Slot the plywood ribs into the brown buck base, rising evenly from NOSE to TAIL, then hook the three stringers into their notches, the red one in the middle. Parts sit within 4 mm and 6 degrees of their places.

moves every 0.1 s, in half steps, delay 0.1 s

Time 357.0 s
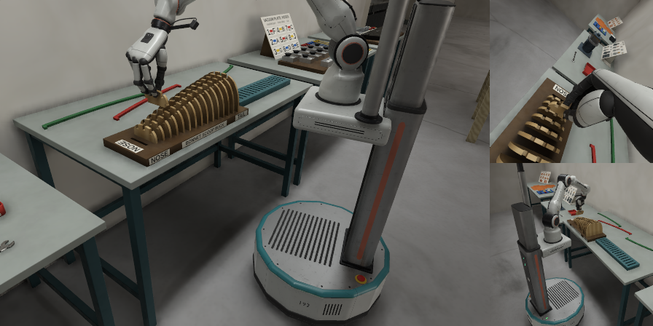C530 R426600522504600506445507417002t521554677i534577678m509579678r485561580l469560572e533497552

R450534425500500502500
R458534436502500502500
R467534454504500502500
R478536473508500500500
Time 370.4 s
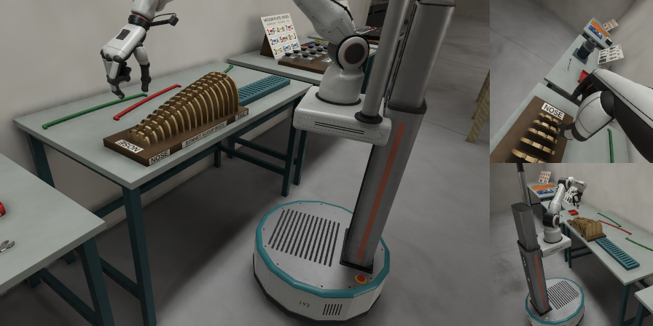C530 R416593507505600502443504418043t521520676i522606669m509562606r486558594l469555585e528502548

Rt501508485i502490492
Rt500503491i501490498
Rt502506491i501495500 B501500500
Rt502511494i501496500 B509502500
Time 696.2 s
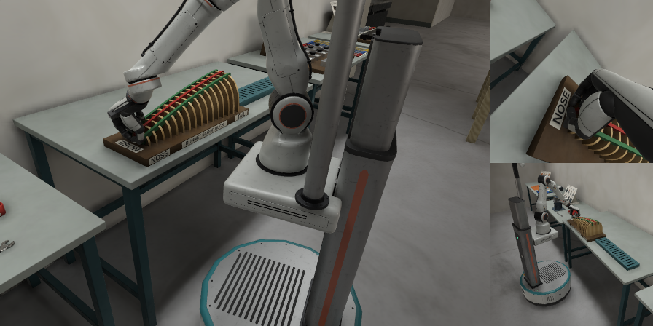C530 R414636505514597519421499561000t524554654i526579657m509561605r486557594l470556585e510502475

Rt499501500
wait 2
R502498502
Rt499500500
R502498500
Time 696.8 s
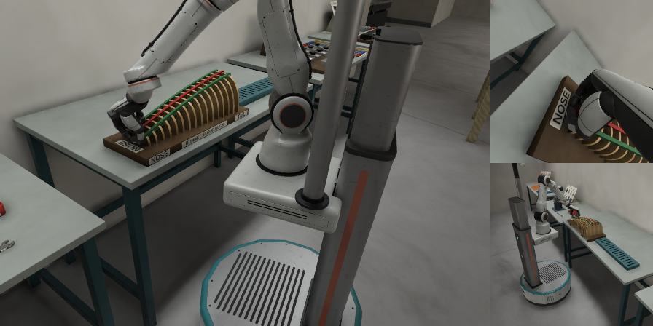C530 R414636505514597519421499562000t524555654i526579657m509561605r486557594l470556585e510502475

hold
R500498500
R500498498
R500498498i501500500m499500501
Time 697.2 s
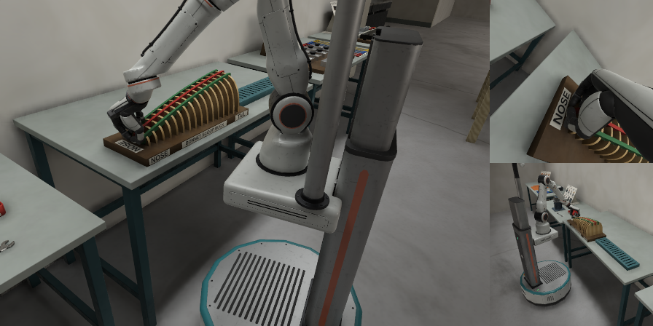C530 R414636505514597519421499562000t524555654i526579657m509561605r486557594l470556585e510502475

R500498498
R500500498
R498498496t501500500
R496490492
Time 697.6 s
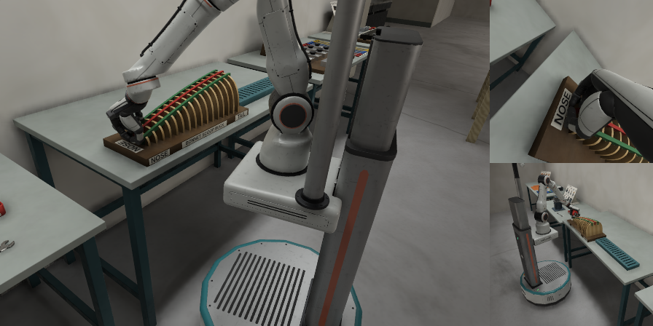C530 R413636504514597519421499562000t524555654i527579657m508561606r486557594l470556585e510503475

R495480490i499500500m501500500
R498464492
R500446496
R502428500
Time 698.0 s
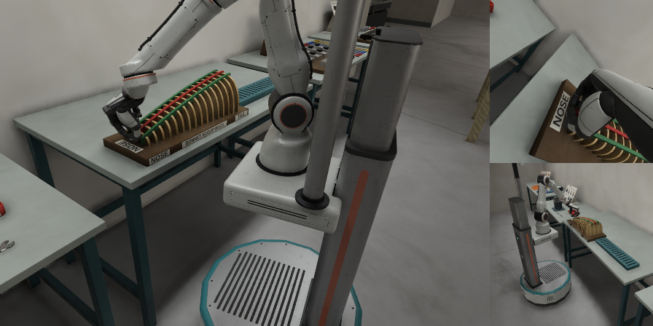C530 R412631502514597519421499562000t525555654i526579657m509561606r486557594l470556585e512502475

R506418504t500497500i500502500
R518412507t500492500i499507499
R531408512t500489500i499510499
R541412518t500492500i499508500
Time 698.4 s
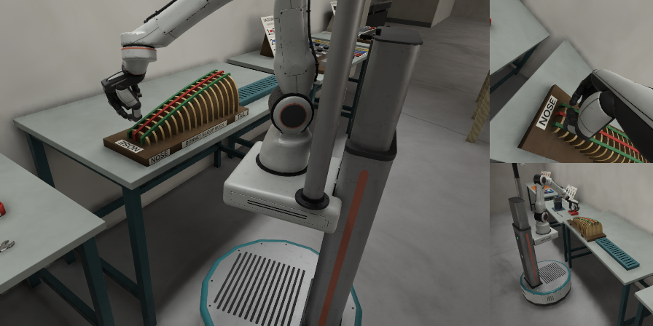C530 R415612503513597519421499561001t525550654i526584656m509561606r486557594l470556585e524499475

R549422521
R547432521
R543444520
R533458516
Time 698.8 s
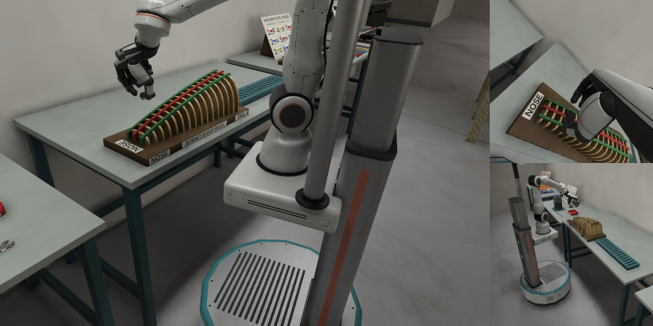C530 R425595507513597519421499561011t524544654i525590657m509561606r486557594l470556585e544498475

R523470511
R512482507
R506492504502500498500
hold
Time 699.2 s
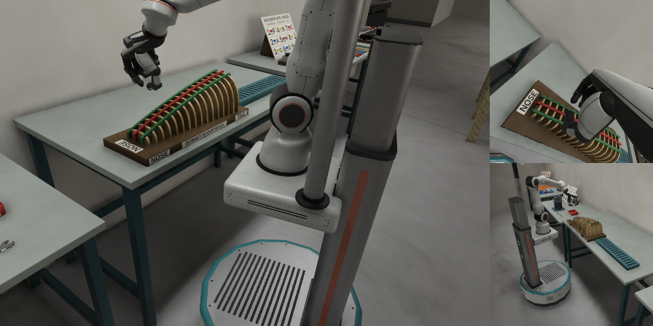C530 R428590509513597519421499561011t524544654i525590657m509561606r486557594l470556585e549499474

hold
hold
hold
hold
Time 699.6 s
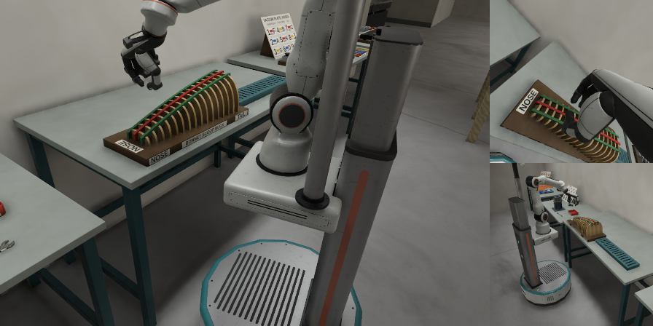C530 R428590509514597519421499561011t524544654i525590657m509561606r486557594l470556585e548499474

hold
hold
hold
hold
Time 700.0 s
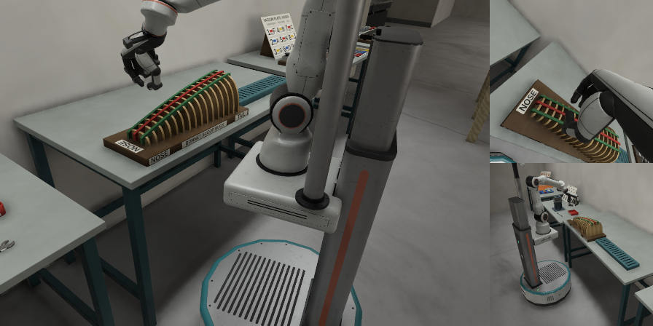C530 R428590509514597519421499561011t524544654i525590657m509561606r486557594l470556585e548499474

done
